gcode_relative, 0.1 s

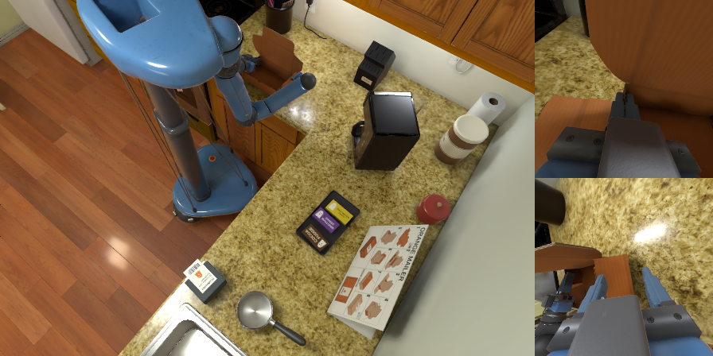R 518 -158 98, 31 55 -77, 21 -83 -52, 64. L 471 131 54, 86 22 -47, 25 -97 0, 6. Base. Camera -372 -1003 1458, 29 34 -90, 79 -61 2

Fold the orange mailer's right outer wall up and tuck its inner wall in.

T2 G91 G1 X0.0 Y0.0 Z0.0 A0.0 B0.0 C0.0 S0.0
